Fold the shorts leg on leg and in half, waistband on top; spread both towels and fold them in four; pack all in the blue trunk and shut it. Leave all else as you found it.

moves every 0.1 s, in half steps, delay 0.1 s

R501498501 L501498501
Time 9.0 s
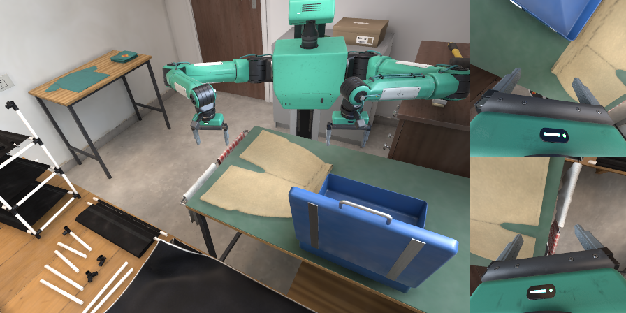C540 R457675480499600500402499519110e414634561 L580672457500600500402500520110e671631477

R501494501 L501494501
R501482501e502484496 L501482501e499486499
R503464503e502466496 L501466501e499468499
R503450503e502454496 L503452503e499456499
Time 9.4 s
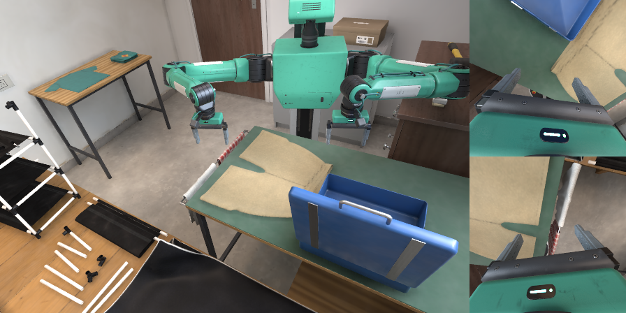C540 R457673479500600501402499519110e414633561 L580669457500600500402500520110e671630477

R503444503e503454494 L503446503e497454500
R501452501e503460494 L501452501e497460500
R501462501e502466496 L501464501e499468499
R501464501e500464494 L501464501e499468499
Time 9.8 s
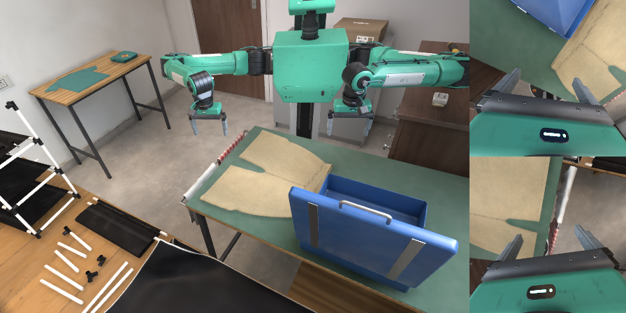C540 R457662480499600500402499519110e414623561 L580659457500600500402500520110e671620477

R501460501e502462496 L501460501e499464499
R501460501e502462496 L503460503e499464499
R501460501e502462496 L503460503e499464499
R504462502e502462496 L501464501e499464499
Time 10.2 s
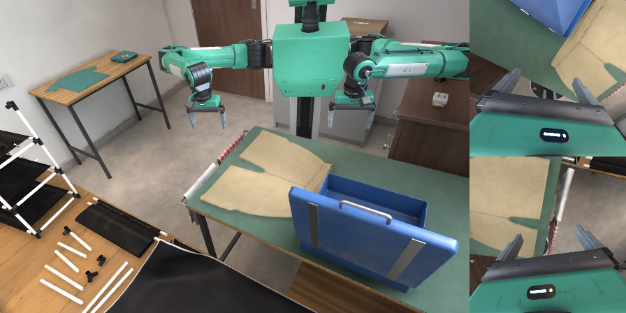C540 R457654480500600501402499519110e414615561 L580651458500600500402500520110e671612477

R504474502e500466497 L501476501e499470499
R501488501
hold
L503498500
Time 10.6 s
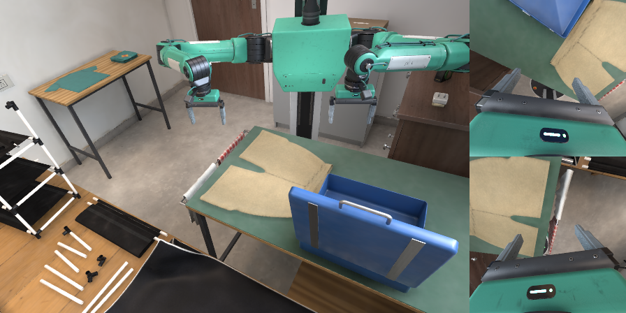C540 R457650480500600501402499519110e414608561 L580647458500600500402500520110e671606477

hold
hold
B500500498
B501502488
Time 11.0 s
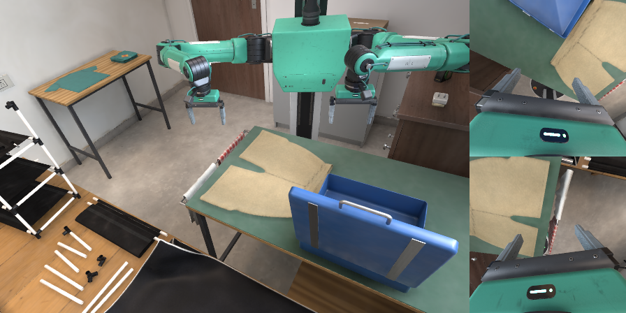C540 R457650480500600501402499519110e414609561 L580647457500600500402500520110e671606477

B502505473
B504508457
B505511444
B506512436
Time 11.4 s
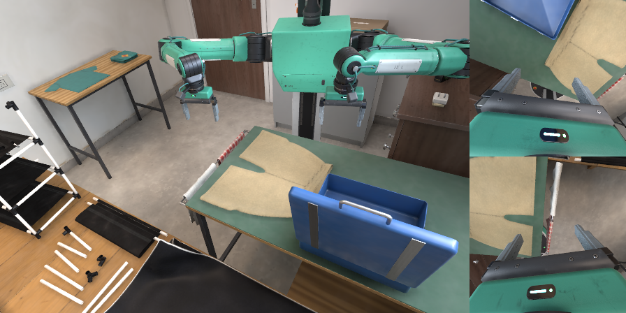C540 R448650490500600501404499528110e414609572 L569647456500600500404500529110e663606469

B506512432
B506512436
B505511443
B504508453
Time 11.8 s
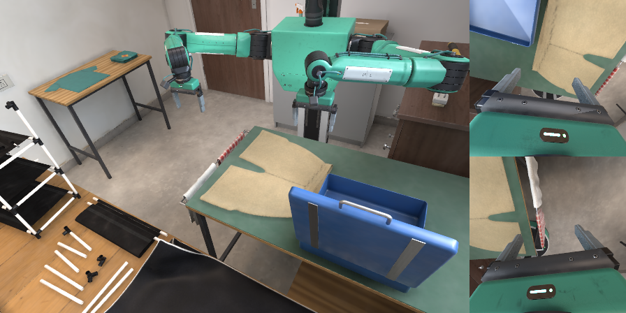C540 R435650512500600501411500546110e416609599 L547647455500600500412500547110e642606450

B503505469
B502503487
hold
hold
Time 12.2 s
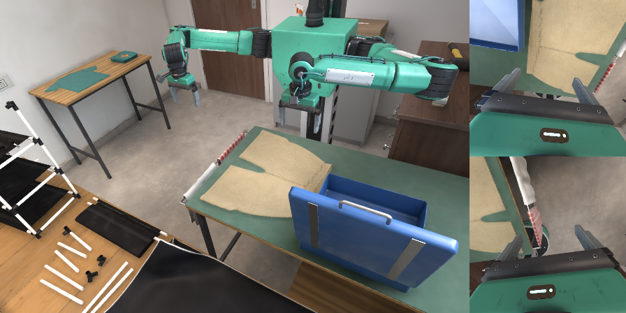C540 R430650521500600500415500553110e420609612 L538647456500600500415500553110e629606442

hold
hold
hold
hold
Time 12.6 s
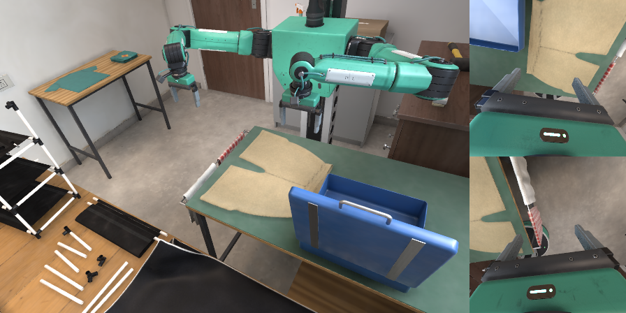C540 R431650521500600501415499553110e420609612 L538647456500600500415500553110e630606442

R505498493500504500500 L503498497500504500500
R506498483500506500497 L503498494500506500497
R508498474500510500500 L502500490500510500500
R507500466500514500500 L502502487500514500500
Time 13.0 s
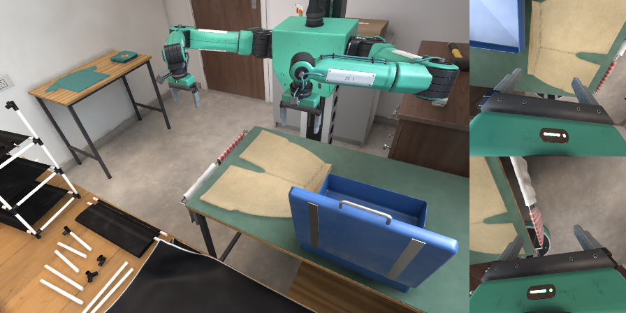C540 R431650519500600501417499555107e420608610 L538647455500600500417500556107e630606442

R509502459500516500500 L501502486500516500500
R512502454499518501494 L501504483500518500494
R514506447499522501500 L501508480500522500500
R514508441500526500496 L501510477500526500496
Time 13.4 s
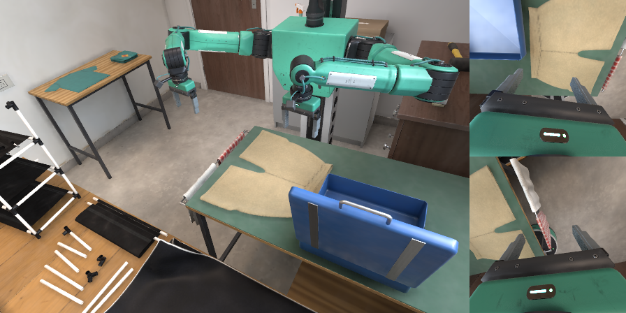C540 R433651509500600501424499565101e420607602 L538648452500600500425500566101e630607442

R514512436500526500500 L501514475499528501500
R514516436499526501496 L500516473499528501497
R514520438499528501500e513496437 L500520476500528500500
R514520441500528500496e516496437 L500522476500528500496
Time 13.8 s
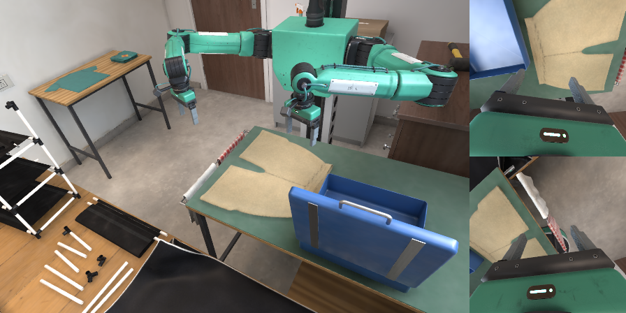C540 R435655495500600501439499579093e422606588 L537651446500600500441500580094e630610442

R514522441500528500500 L498524474500528500500
R514526444499528501497 L498528474500528500496
R513528445497528500500 L498530474500528500500
R511530447497528500496 L498532474500528500496e496512498
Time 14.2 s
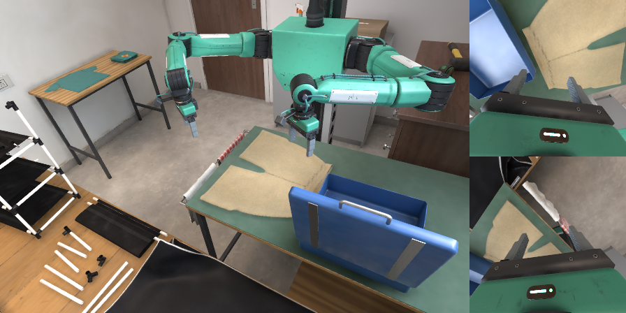C540 R438660482500600501457499590086e425606576 L536657440500600500459500591086e629614441

R512530448499528501500 L498534474499528501500
R514532450500528500496 L498534474499528501497
R512534451500528500500 L498538474500530500500
R511538452499528501496 L497540476500530500496
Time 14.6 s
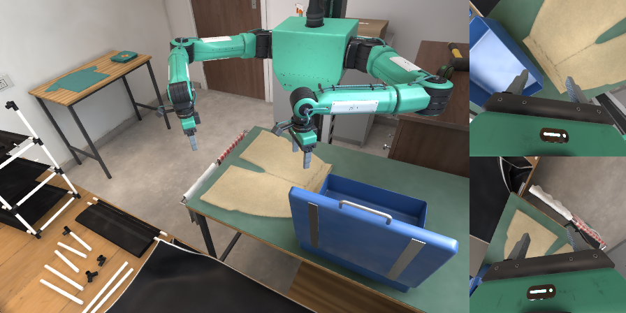C540 R440667471500600501478499597078e429609565 L536665434500600500479500598079e629617441

R509538454499528501500 L497542476500528500500
R511540455499528501496 L497540476500528500496
R511540458499528501500 L497542476499528501500
R509540459499528499497 L497542476499528501496
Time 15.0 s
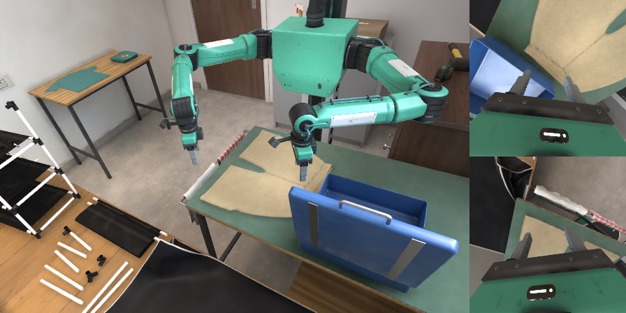C540 R442676460500600501498499600070e434613554 L535674428500600500501500600071e628622440

R509540459499528499500 L497544476500528500500
R510542461499528501496 L496544474500528500497
R510544464499528501500 L496548474500528500500e487518501
R509546465499528501497 L497548476499530501496
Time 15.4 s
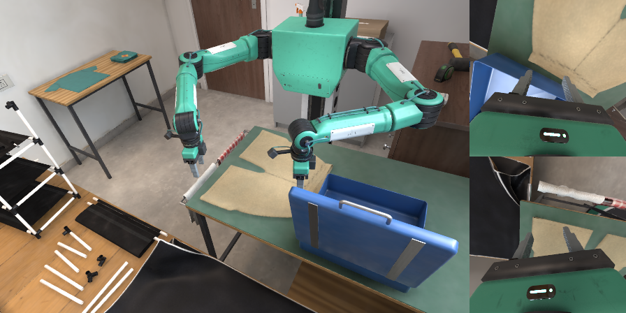C540 R444686451500600500520500598063e439618545 L533684423500600501522499598064e626627440

R507552469499526501500 L495554477499528501500
R507558472500524500500 L495558477500526500500
R505554476500524500500 L495558480500524500500
R507550481499522501496 L497554484497520500496
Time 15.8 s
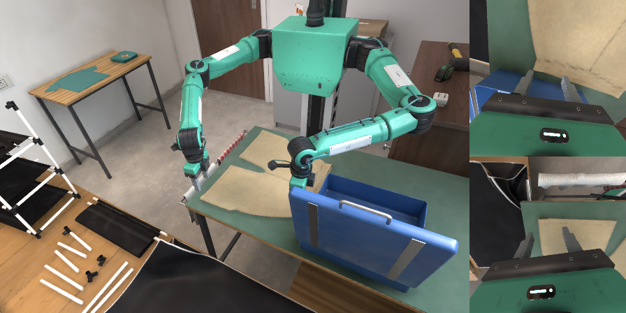C540 R445698444500600501538499592060e445625537 L532697417500600501542499591060e623632440

R505542485499516501500 L496546487499516501500
R503536489500512500500 L498536489500514500500
R503528492500512500500 L498530491500512500500
R503520494499508501500 L497522494499508501500
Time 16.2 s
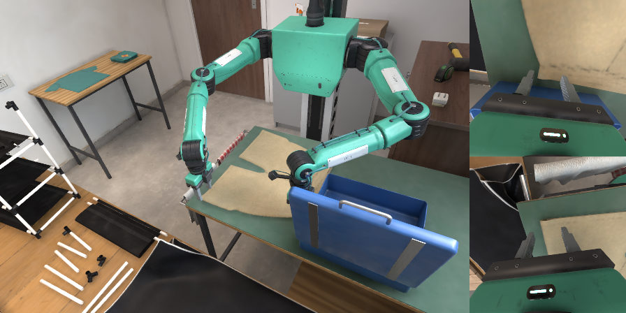C540 R446707441500600501549499587056e451631532 L531707414500600501553499585056e621638441

R501508499499504501500 L501510499499504501500
hold
hold
hold
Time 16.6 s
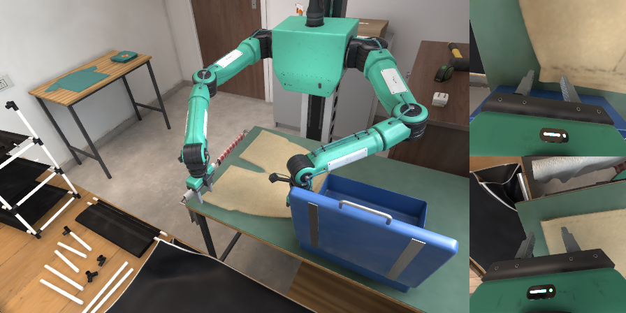C540 R446709440500600500552500586056e452633531 L531709413499600500555500584056e620639441

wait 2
R500496506 L500496503
L498496504
R500496506
L500496503
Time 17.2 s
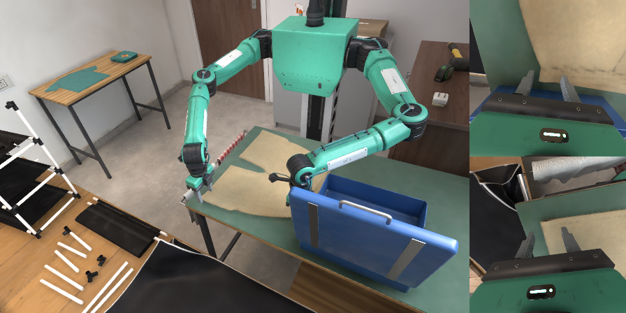C540 R446709440499600500552500586056e452633531 L531709413499600500555500584056e620639441

hold
hold
R503502503499500499500 L500502500e489500499
R504508502 L497508497e483498499
R503512500 L497510497499500499500e482504501
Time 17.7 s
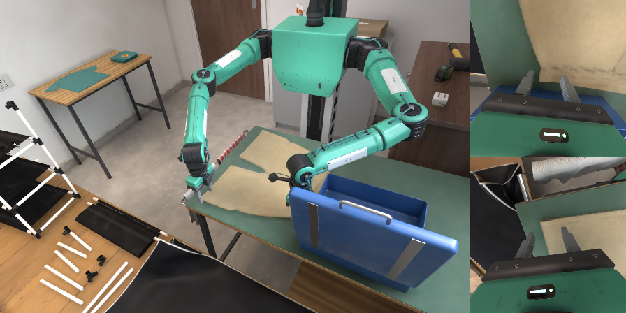C540 R446709440500600500552500586056e451633532 L531709413499600500555500584056e620639441

R504512499 L499512496
R503510500 L499512496
R503508500 L500508497
L500504500
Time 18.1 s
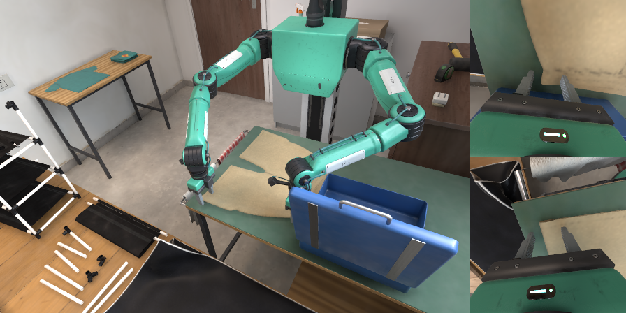C540 R447712440500600500552500586056e453635531 L531712412500600500555500584056e618640441

L499500501
hold
hold
hold
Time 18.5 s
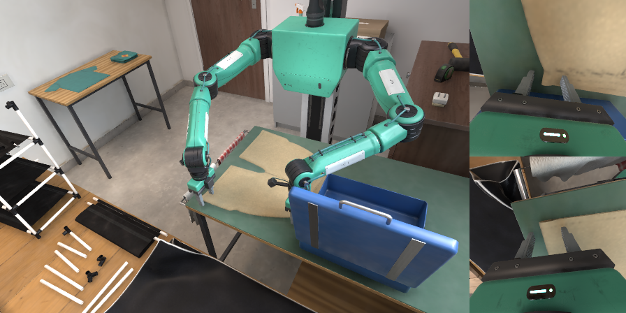C540 R447713440500600500552500586056e453635531 L530713411500600500555500584056e618640441

R501502504 L501500501
R501504504 L501502501
R500504503 L500506503
R501504501 L500506503
R501506501
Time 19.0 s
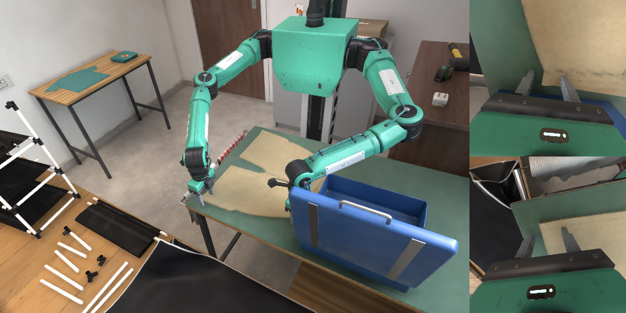C540 R447713440500600500552500586056e453636531 L530713411500600500555500584056e618640441

R500506503
R500506503
hold
hold
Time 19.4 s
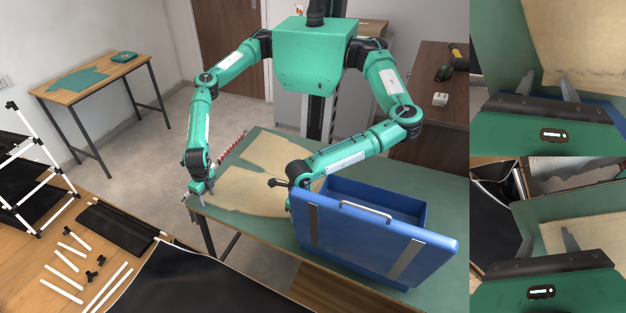C540 R447714440500600500552500586056e454636530 L530713412500600500555500584056e617640441

R501506504500500500492 L501504504500500500492
R503504506 L503504506
R502504509499500501491 L504504507499498501493
R504504510 L505504509
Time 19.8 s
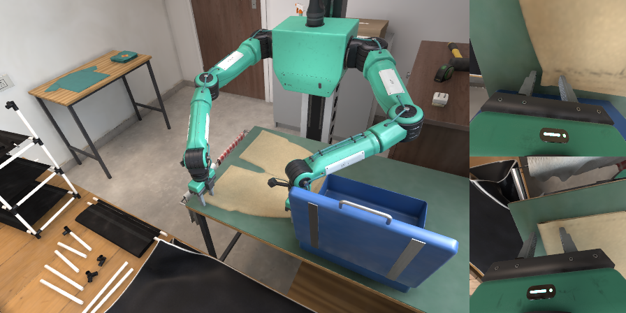C540 R447714440501600501552499586048e454637530 L531713412500600500555500583048e618641441

R504504510497500500493 L505504509500500500493
R505504512 L507504510
R504506510500500500490 L505506509499500499490
R505506512500500500490 L507504510499500499490
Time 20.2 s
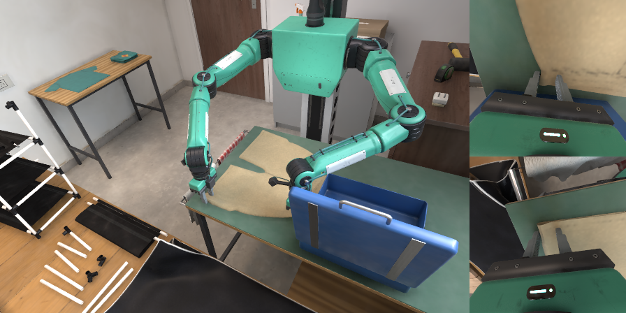C540 R448714441501600499552500586034e451636532 L531713413500600500555500584034e619641441

R505504509500500500495 L505506509500500500495
R505504512 L505506509
R507506510500500500492 L505504509500500500492
R507506510 L508504512
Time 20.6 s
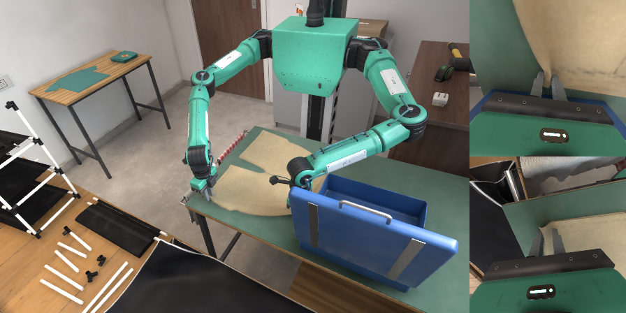C540 R449714443500600500552500586019e450635534 L532713415500600500555500584018e620641441

R504504510500500500495 L507506510500500500495
R505504512500500500495 L507506510500500500495
R504506510 L505506509
hold
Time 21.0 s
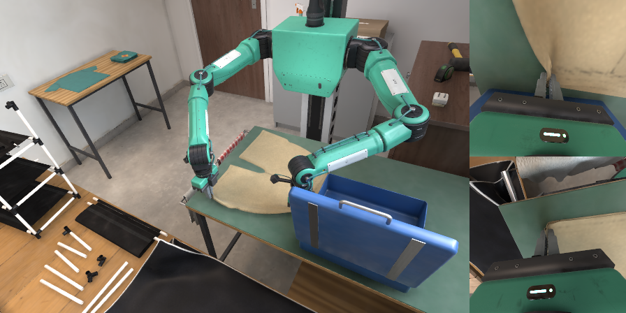C540 R450714444500600499552501586003e448635535 L533713416500600500555500584008e622641441

hold
L504504504
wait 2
R502496509504500499500 L504500504
R504488510506500500500 L504496504
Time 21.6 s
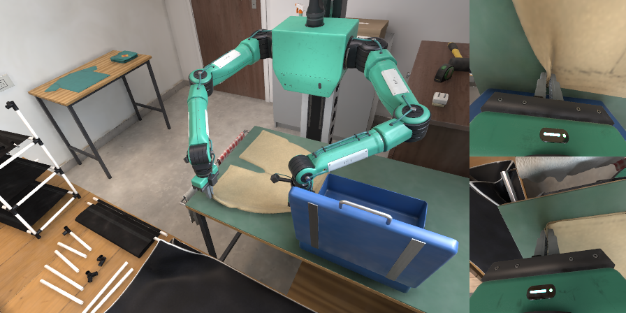C540 R450714444500600499552501585003e448635535 L533713416500600500555500584008e622641441

R504476507 L505488506
R504466507 L505480506
R505458512 L505474506
R509452516 L505472509
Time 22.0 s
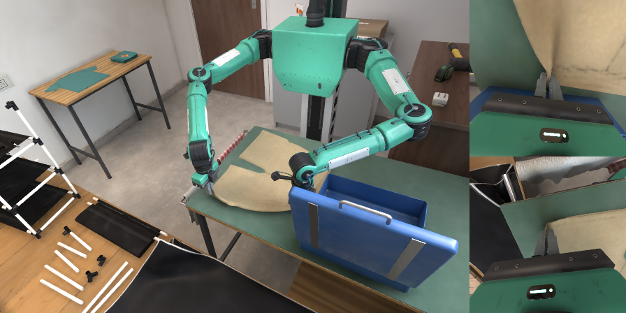C540 R451709446500600501552499586003e447632536 L534710417500600500555500584008e623640441

R512444519500502500500 L506470513
R516440523 L509466516
R517436528 L510464518
R521436532 L512462519
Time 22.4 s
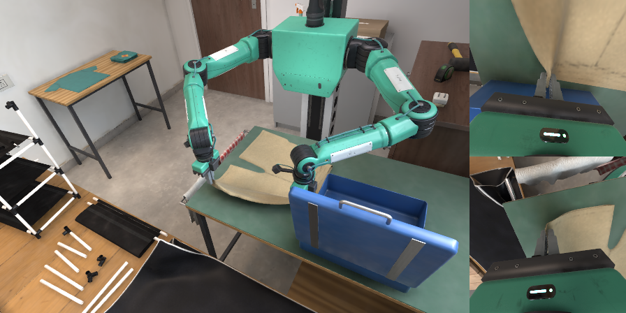C540 R453697450500600501553499585003e443625540 L536704420500600500555500584008e626637441

R522438536 L513464523
R525438539501502499500 L514466525
R526440541 L516468523
R529442544 L517466525e513480499
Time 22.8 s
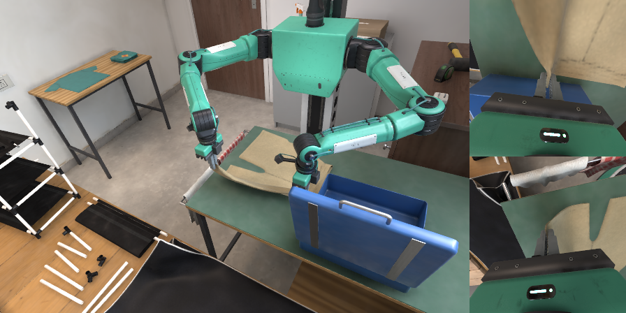C540 R458684457500600501553499585003e438617546 L538697424500600500555500584008e630634441

R530446545 L517468528
R530448548 L516470529
R532450550e489470526 L517472531
R533452551500502500500e490470525 L518474529
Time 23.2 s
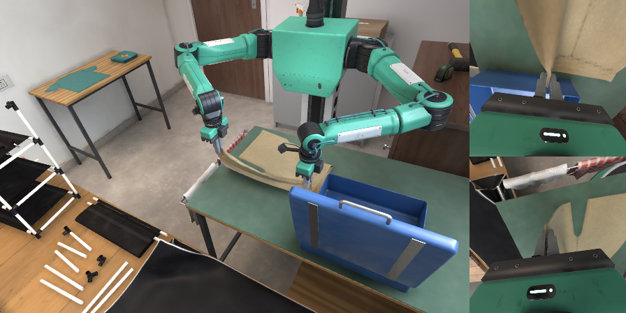C540 R465673467500600501553499585003e434611553 L542690430500600500555500584008e634630441

R534458553e490476525 L520476531
R536460554e489480529 L518476532
R535464557e490480528 L520478534
R537466558 L521480532
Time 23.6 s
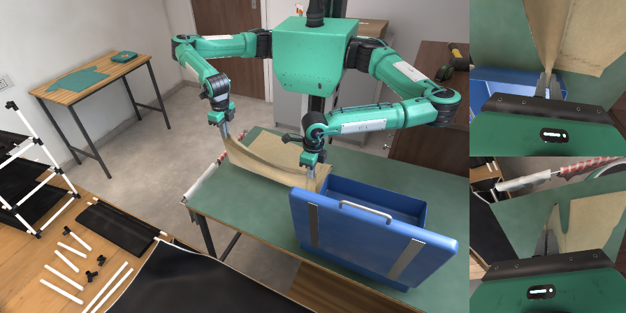C540 R472664478500600500554500584003e432605560 L546686436500600500555500584008e639628441

R538470560501502499500 L521482535
R538478557 L521486535
R522488536 L515492522
hold
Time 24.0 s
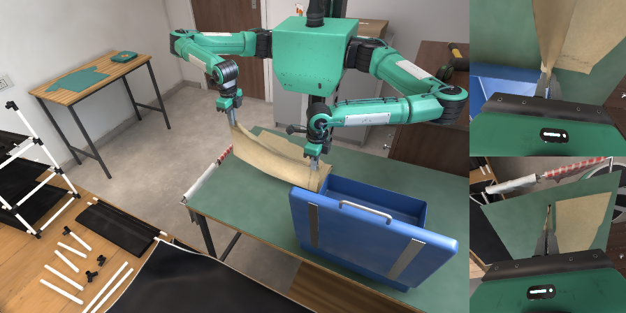C540 R480659490500600501555499584003e429601567 L551683443500600500555500584008e644627442

R501500501
hold
hold
hold
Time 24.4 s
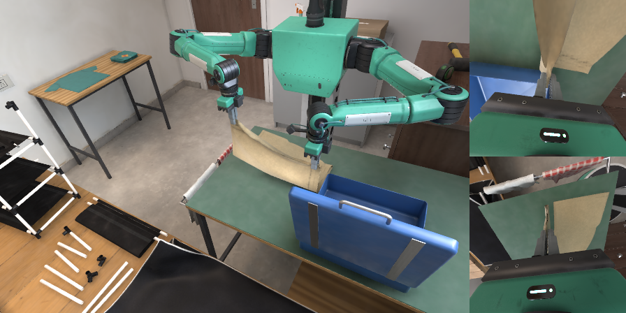C540 R480659490500600501555499584003e429601567 L551683443500600500555500584008e644627442

L500498503
hold
hold
R500498503
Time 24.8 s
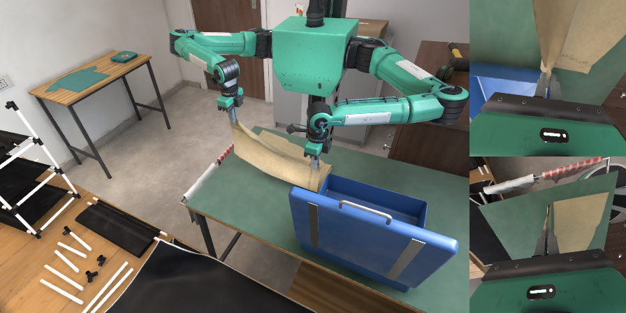C540 R480659490500600501555499584003e429601567 L551683443500600500555500584008e644627442

hold
hold
hold
hold
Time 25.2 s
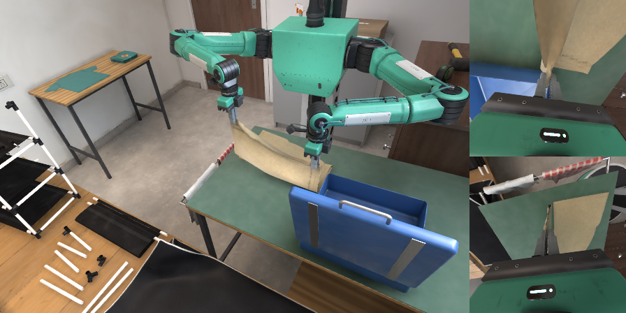C540 R480659490500600501555499584003e429601567 L551683443500600500555500584008e644627442

hold
hold
hold
hold
